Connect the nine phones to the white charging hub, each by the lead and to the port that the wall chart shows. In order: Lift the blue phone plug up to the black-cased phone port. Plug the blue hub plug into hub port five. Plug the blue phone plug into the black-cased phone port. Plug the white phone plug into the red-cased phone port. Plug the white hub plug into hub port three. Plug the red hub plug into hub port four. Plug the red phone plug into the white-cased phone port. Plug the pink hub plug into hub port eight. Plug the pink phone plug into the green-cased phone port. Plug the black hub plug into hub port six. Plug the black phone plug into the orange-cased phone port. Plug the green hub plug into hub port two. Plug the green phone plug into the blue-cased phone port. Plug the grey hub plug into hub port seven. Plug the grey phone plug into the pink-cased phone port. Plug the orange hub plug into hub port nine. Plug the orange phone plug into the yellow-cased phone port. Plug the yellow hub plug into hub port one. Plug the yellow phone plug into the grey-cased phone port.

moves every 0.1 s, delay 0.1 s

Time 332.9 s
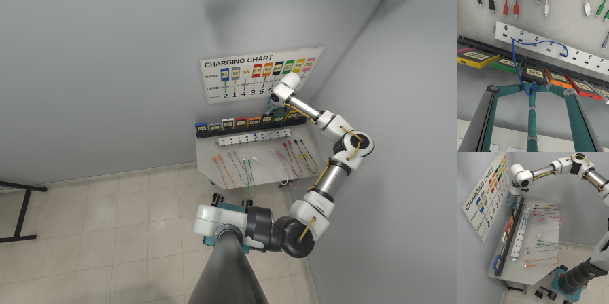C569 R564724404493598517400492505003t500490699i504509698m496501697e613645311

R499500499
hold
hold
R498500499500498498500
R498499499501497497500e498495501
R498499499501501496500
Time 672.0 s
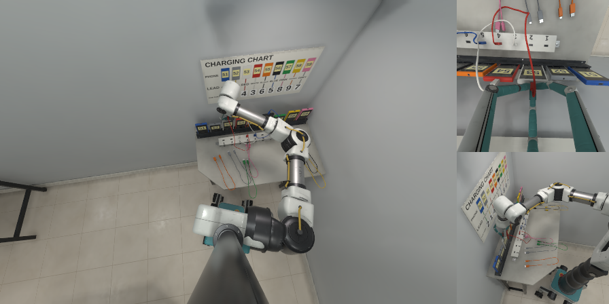C569 R501727396496598518405491531002t500489698i509506698m499501694e575674329

Rt501518494
Rt501518494
Rt501518494
Rt501518494
Rt501518494
Rt501520492i479475487m508496497
Rt501521492i478474486m509495496
Rt501521492
R499507498t501521492
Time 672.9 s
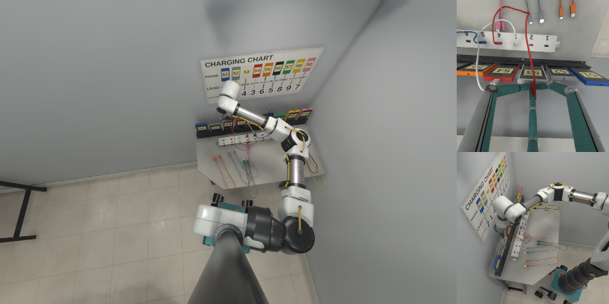C569 R501727396496598518405491530002t500490698i509506698m499500694e575674329

Rt501521492
Rt501521492
R500505499t501521492i479474486
R499505499t501521492
Rt502521492
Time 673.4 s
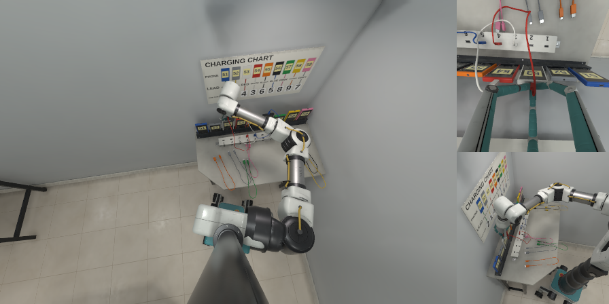C569 R501727395496598518405491530002t500490698i509506698m499500694e575674329

R499506499t502521492
Rt502521492m508496496
Rt502521492
Rt502521492m508496497
Rt502521492
Rt502521492
Rt502521492
Rt502521492
Rt502521492
Rt502521492
Rt502521492
Rt502529487i469469479m514492493
R499504499t502542478i454462464m529483481
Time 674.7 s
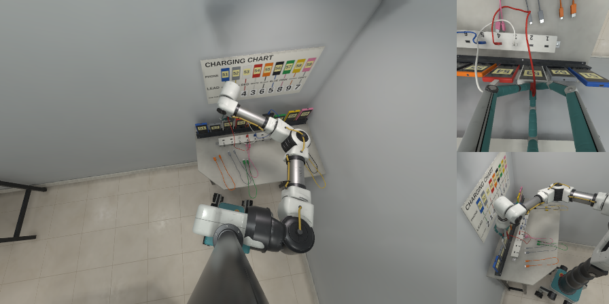C569 R501727395496598518405491530002t500490698i509506698m499500694e575674329

R499501499t502543477i453461462m531482480
R499499499t502542478i453459461
R499496499t500537480i456471467m536480475
R499495498t500527487i467478479m525487485
Rt500505498i493491495m501500500
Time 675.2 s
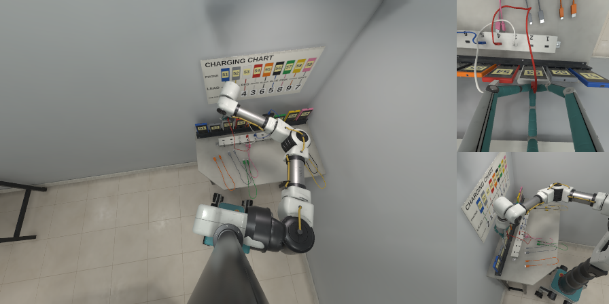C569 R501728395496598517405491530000t500493696i502506696m502499692e575674328

Rt500488504i523501506m478510509
Rt500484505i527504508m471514513
Ri519505505
Ri506501501
R499499500i502500500m498501500
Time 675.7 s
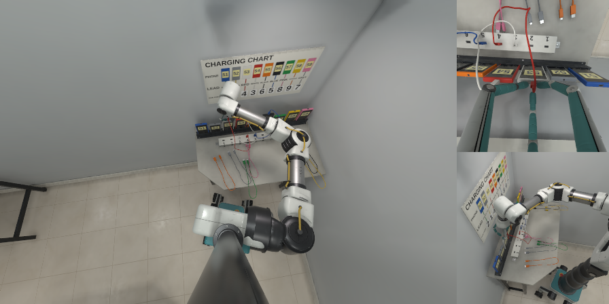C569 R501727395496598517405491530023t500481699i515510700m485509699e576674328

hold
R499495499
R499492499
R499487499
R499485499
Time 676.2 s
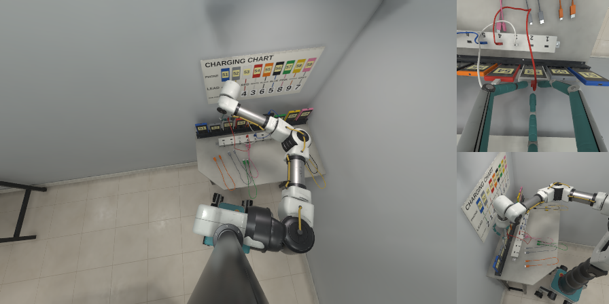C569 R501725395496598517405491530026t500481700i516510700m483510700e576673328

R498481500
R498478501e499485503
R498469502
R498463501
R498461500
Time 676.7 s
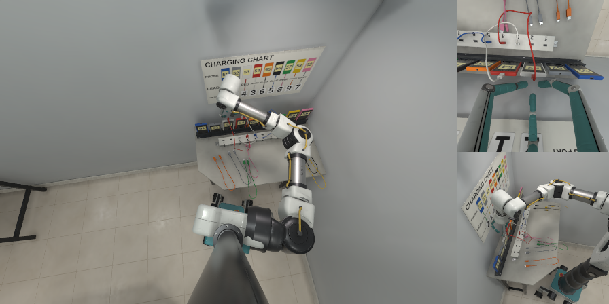C569 R501716395496598518405491530026t500481700i516510700m483510700e575668329

R498467499
R499478499
hold
hold
R499499499
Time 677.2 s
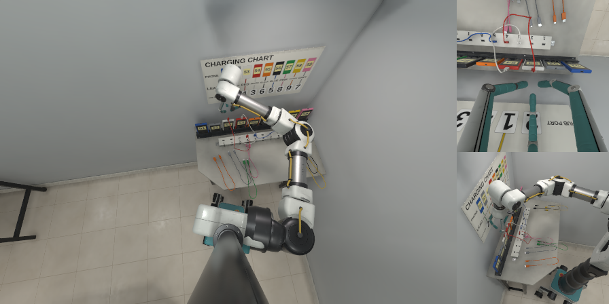C569 R501706395496598517405491530026t500481700i516510700m483510700e574662330

hold
R499499497
R502499490e510494498
R507500479e522490495
R515501461e538494489
R521502445e549489484
R526503433e555493479
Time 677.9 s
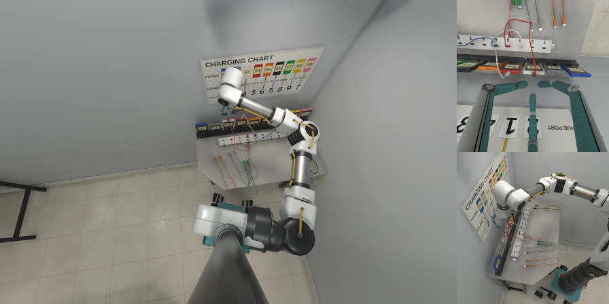C569 R503706389497598518405491530026t500481700i516510700m483510700e581659329

R528503429e552497477
R529507429498500500500e549506475
R531512433497501500500
R534525444494501499500
R537538455491502499500
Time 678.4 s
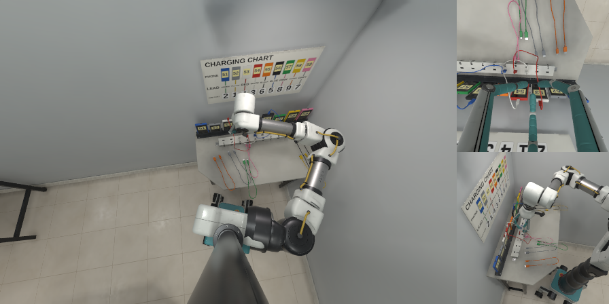C569 R515708361496598518405491530026t500481700i516510700m483510700e602659319

R540550465489503498500
R540556472488504498500t500498500i502501500m498501500
R537558478490503498500
R531557483492502498500
R523555490495501498500
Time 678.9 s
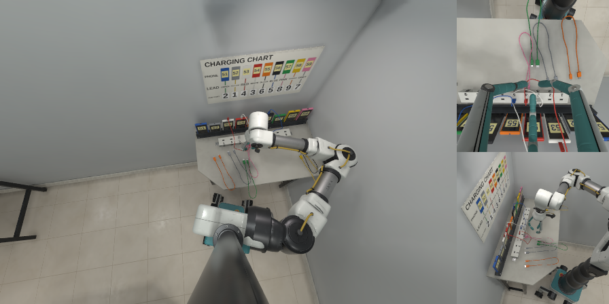C569 R532729345498600504406497535029t500479700i518511700m482510700e617670307

R515551495
R509542499
R505530500
R502516500
R500506499
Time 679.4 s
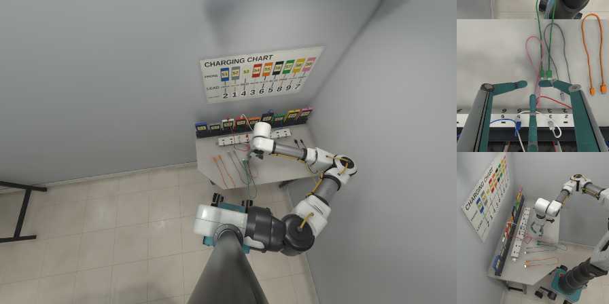C569 R540750342500600500407500536030t500479700i518511700m481511700e620680300

hold
hold
R497500500500505500500t500503500i498498500m503499500
R494502501500511500500t500507498i492495497m508495497
R490505503500519500500t500502500i498499500m502499500
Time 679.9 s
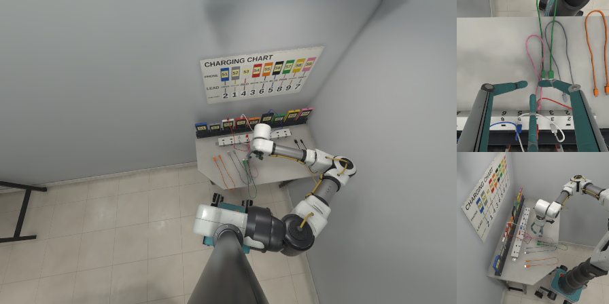C569 R540752343500600500408500539026t500481700i517510700m483510699e620681299

R488507505500525500500e492507505
R487508505500528500500
R488507505501527500500
R489506503501523500500
R491504503501518500500
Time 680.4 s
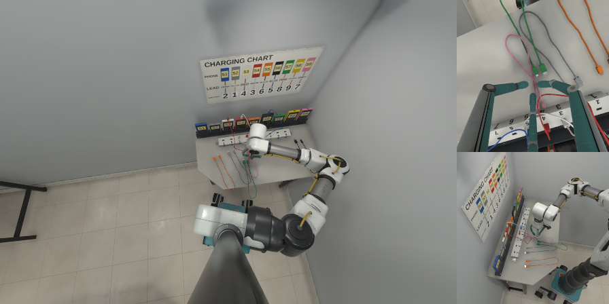C569 R535756345500600500430500571024t500482700i516509700m484509699e616686302

R494502501500511500500
hold
hold
hold
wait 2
R499506499t500502499i497498499m503498499
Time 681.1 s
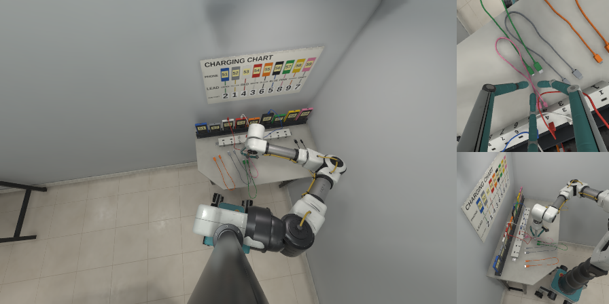C569 R534756345500600500437500578024t500482700i516509700m484509699e615687302

R499513499t500506498i492495497m508495497
R499518499t500501500i498499500m501499500
R499517500t500504499i495497499m504498499
R499511500t500498502i504502502m497502502
Rt500498501i503502501
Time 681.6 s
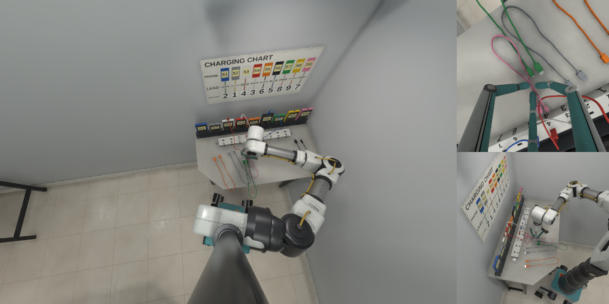C569 R534763345500600500437500578013t500486699i510506699m489506698e614690301

Rm497502501
Rt500503500i497499500m502499500
Rt500505500i496497500m504498500
Rt500505500
Rt500504498i495497498m505497498
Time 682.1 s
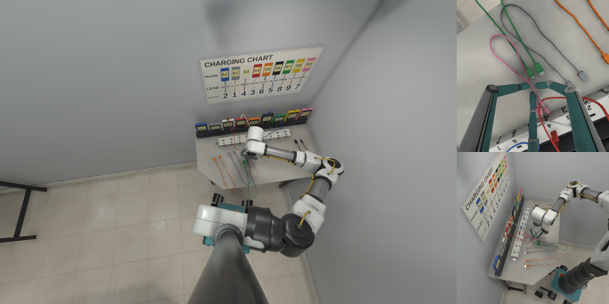C569 R534763345500600500437500578011t500488700i510506700m489506699e614690301

Rt500502500i498499500m501499500
Rt500504501i497498501m503498501
Rt500503501i498499501m502499501
Rt500505500i496498500m504498500
Rt500506500i495497500m505497500
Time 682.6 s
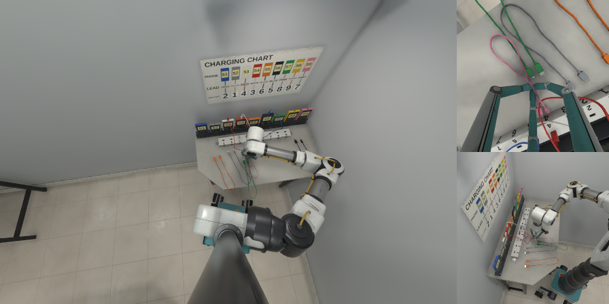C569 R534763345500600500437500578001t500493700i506503700m494504700e614690301

Ri495497500
Rt500507499i494496499m506496499
Rt500505498i496497498m504497498
Rt500509496i490494495m510494495
Rt500513495i485491493m515491493
Rt500515494i482489492m517489492
hold
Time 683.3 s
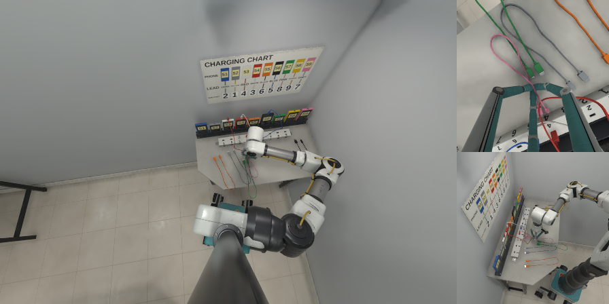C569 R534763345500600500437500578000t500496700i504503701m496504700e614690301

Ri483489492
R500496497
R501490493
R503483488
R504477483
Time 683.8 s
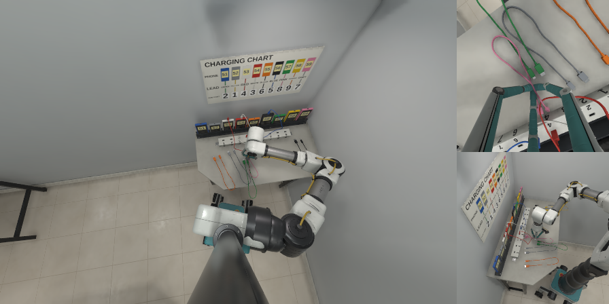C569 R534761344500600500437500578000t500496700i504504701m496504700e615690301

R507477479
R512479476
R516485476
R517489478
R512493484
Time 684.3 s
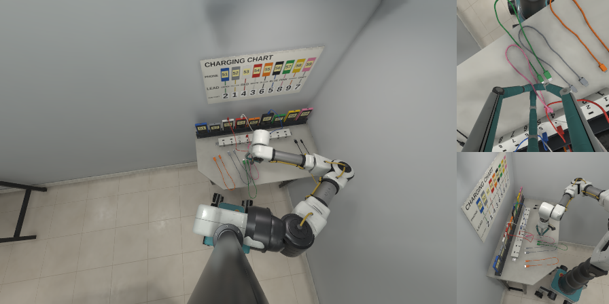C569 R539753335500600500437499578000t500496700i504503701m496503700e621686296

R506496490
R501498496
hold
hold
hold
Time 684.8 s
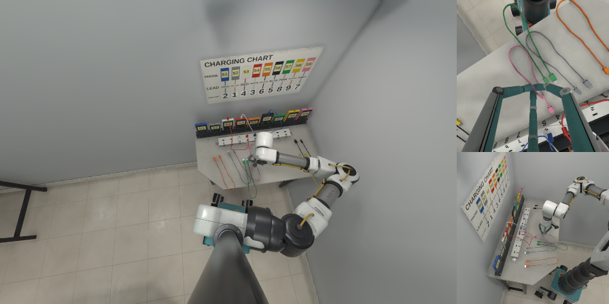C569 R542752332500600500437500578000t500496700i504504701m496503700e624685293

hold
hold
hold
hold
hold
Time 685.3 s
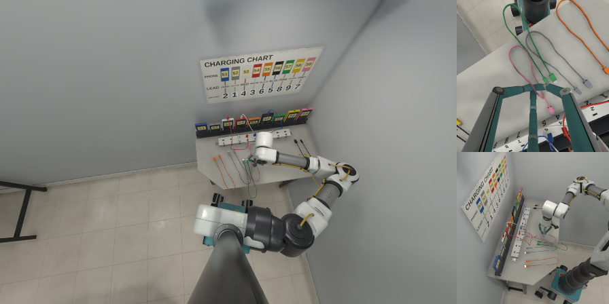C569 R542752332500600500437500578000t500496700i504504701m496503700e624685293

hold
hold
R509499502500503500500
R520499505500507500500
R536499509500511500500e522488475
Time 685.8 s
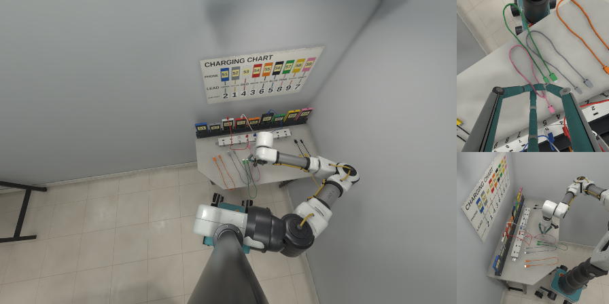C569 R543752333500600500438500579000t500496700i504503701m496503700e624685293

R546499511500514500500e525485470
R552499513500515499500
R553499514500517499500
R552499513500519499500
R550501512500521500500
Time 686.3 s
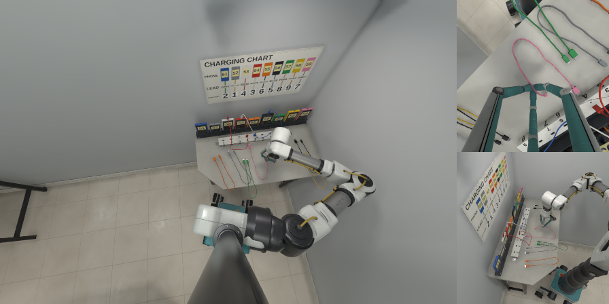C569 R564752338500600500457500590000t500496700i504504701m496503700e633680282

R549501511501522500500
R548502511501523500500
R546502510501523499500
R542504509500521499500
R530508504500516499500
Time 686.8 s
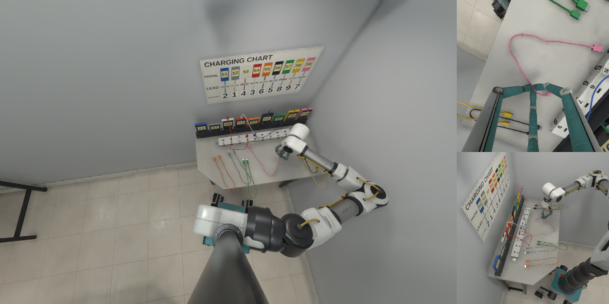C569 R585753344500600500489500599000t500496700i504504701m496503700e639676271

R516513499500511500500
R503517493
R495520489
R490522487e500505494
R488522487
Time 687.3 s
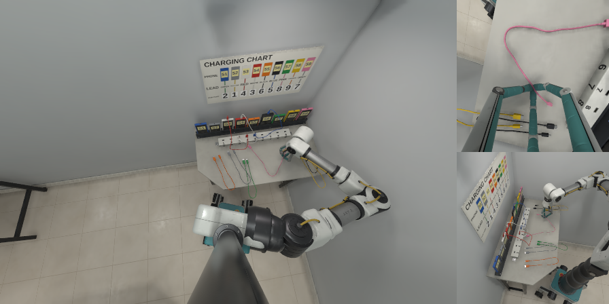C569 R590760342500600500502500600000t500496700i504504701m496503700e640677266

R490519489
R491515491
R495509494t500508496i489492494m511493494
Rt500498498i500499497m500499497
Rt500491499i507503499m493503499
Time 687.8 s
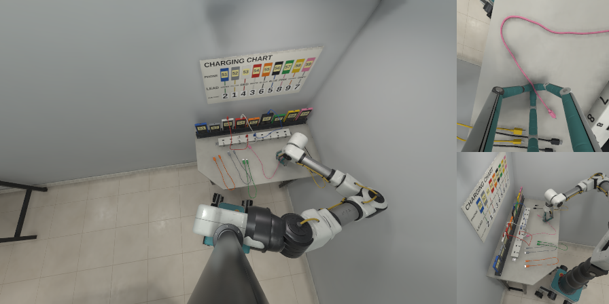C569 R587768339500600500502500600000t500496700i504503700m495503700e640680265

Rt500491500i507504500m493504500
hold
hold
Ri501500500
Rt500497500i503501500m497501500
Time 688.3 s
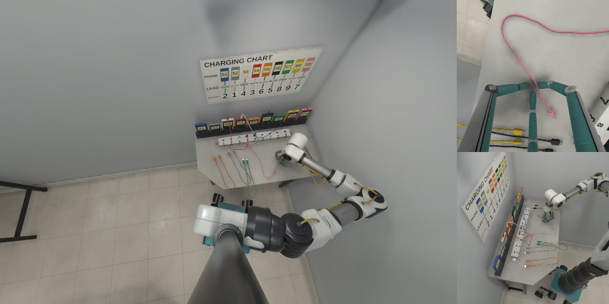C569 R587768339500600500502500600015t500486699i512507700m488507699e640680265

Rt500492500i507504500m493504500
hold
hold
R498498499
R498493499
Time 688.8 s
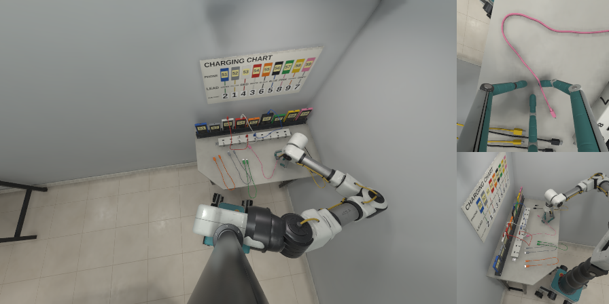C569 R587768339500600500502500600030t500478699i518511700m481511699e640680265

R498486499
R499478500
R499474500
R499475499
R498479499
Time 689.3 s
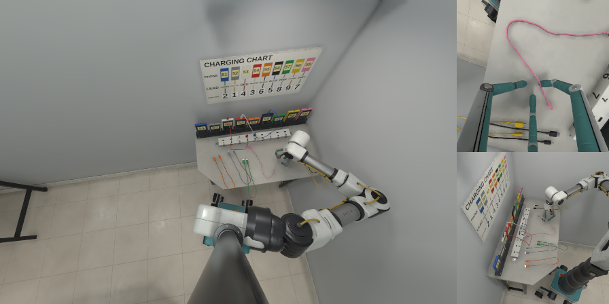C569 R587761339500600500502500600031t500478699i519511700m481511699e640678265

R499486499
R499492499
R499497499
hold
hold
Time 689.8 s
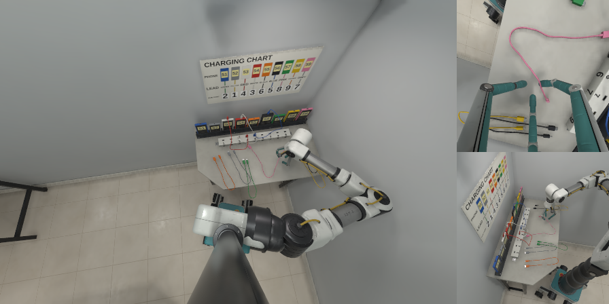C569 R587757339500600500502500600031t500478699i519511700m481511699e641677265

hold
hold
hold
R498505500
R496511501
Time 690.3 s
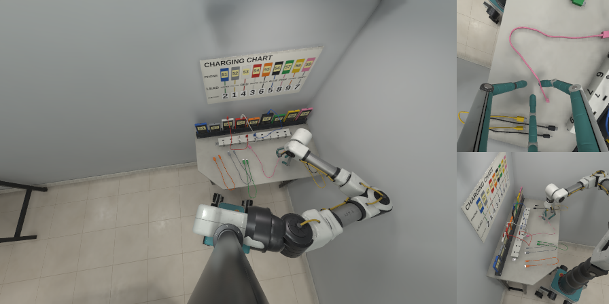C569 R587757339500600500502500600031t500478699i519511700m481511699e641677265

R495518501
R494520502
R494518502
R493512503
R492503503
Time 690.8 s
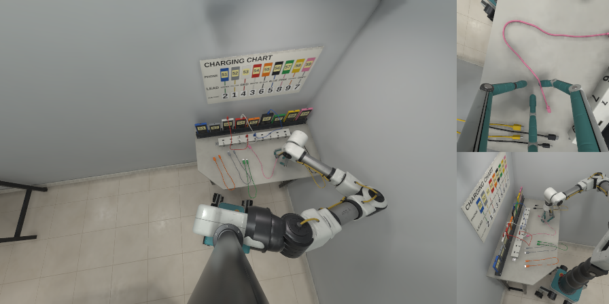C569 R585764340500600500502500600031t500478699i519511700m481511699e639680266

R492493504
R493482503
R495474502
R496472500e503487502
R497475500
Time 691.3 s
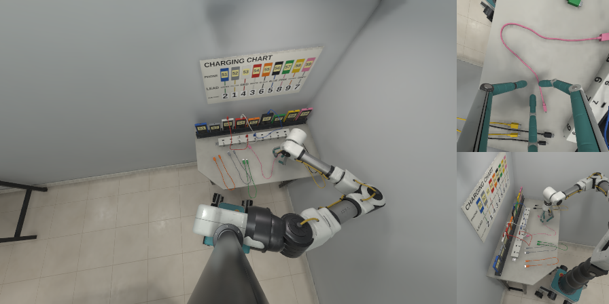C569 R583760341500600500502500600031t500478699i519511700m481511699e638680269

R498484500
hold
hold
R499498499
hold
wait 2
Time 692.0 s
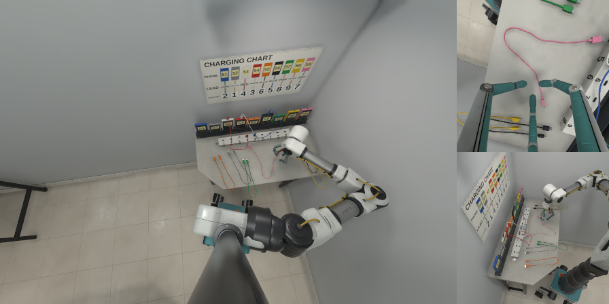C569 R582754341500600500502500600031t500478699i519511700m481511699e639677270

R490500500
R481501501
R466504502
R456505503t500503500i497498500m502499500
R452506504500494500500t500505500i496497500m504498500
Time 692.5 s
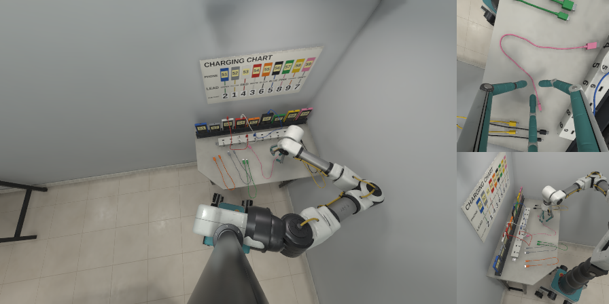C569 R575755342500600500502500600030t500478699i519511700m481511699e637679273

R456505505500487500500m504498500
R466504505500478500500t500504499i494496498m506497499
R474504505500471500500t500512496i484491494m515491495
R478503506501465500500t500500501i501501500m500500501e491499516
R479504507501462500500t500496502m495503502e491498516
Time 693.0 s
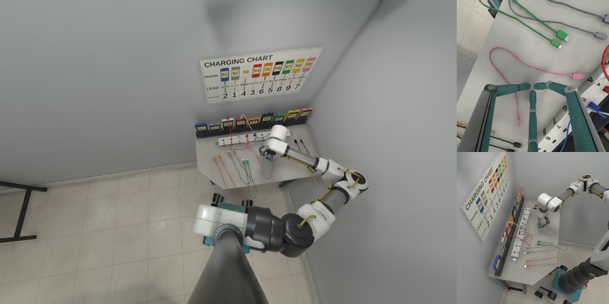C569 R559758344500600500470500595004t500490697i506503696m493504697e629684286

R479503507500462500500e491497516
R480504506500463500500
R480503506500464500500
R481503506500466500500
R484502505500472500500
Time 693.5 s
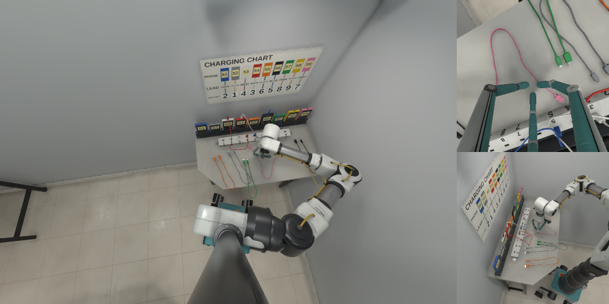C569 R551760347500600500424500565020t500484700i514508699m486508700e624683293

R488501503500479500500
R493500501501488500500
hold
hold
hold
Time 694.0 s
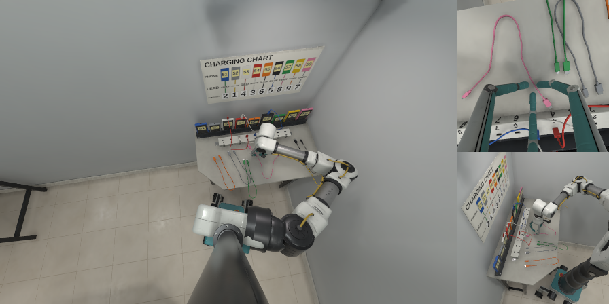C569 R548761348500600500413500549020t500484700i514508699m486508700e623684295

R498507500t500501500i499499500m501499500
R498514500
R498519500
R499518501
R499515500
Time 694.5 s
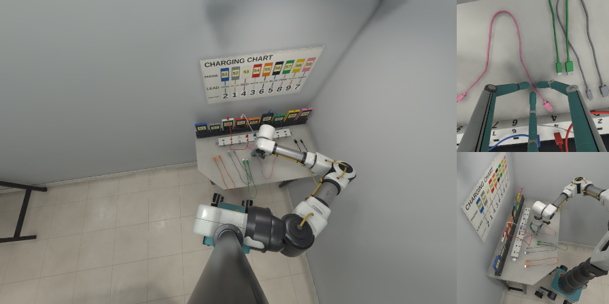C569 R548766349500600500413500549018t500485700i513507699m487507700e622686295

R499511500
R499506499
hold
R499501499499500500500t500503500i498499500m502499500
Rt500505500i496498500m504498500
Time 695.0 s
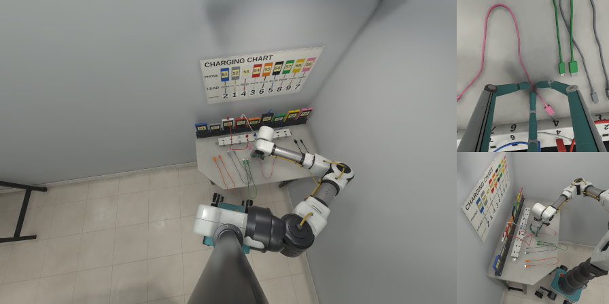C569 R548769349500600501413500549017t500485699i513507699m487507699e621688295

R498501499
Rt500501500i500501500m500499500
Rt500505498i494497498m506497498
Rt500509497i489493496m512493496
Rt500512496i485491494m515492494
Rm512493495
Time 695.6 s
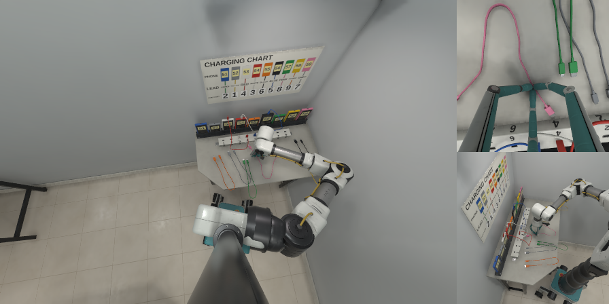C569 R548769349500600500413500549000t500494698i506503698m495503698e621688295

Rt500509497
hold
Ri489493495
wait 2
R501497497
R504496494
R508495489
R512495484
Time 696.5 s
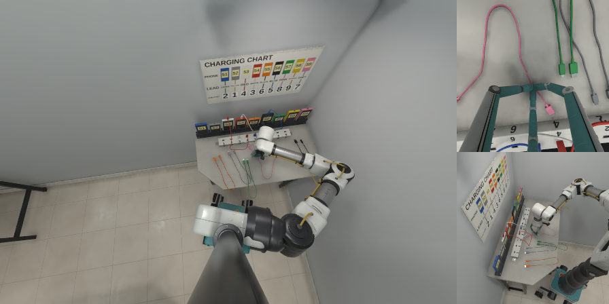C569 R549769348500600499413500549000t500495698i505503697m496503697e622687294

R516496479
R519497475
R520499475e520491474
R518500477
R513501483
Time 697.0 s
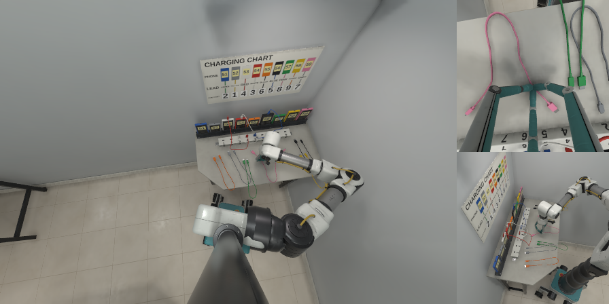C569 R556768340500600500413500549000t500495698i505503697m496503697e629685286

R508502488
Rt500505498i493496497m507496497
R501501497t500498500i501500500m499500500
Rt500494502i505503502m494503502
Rt500494502i506503502m493503502
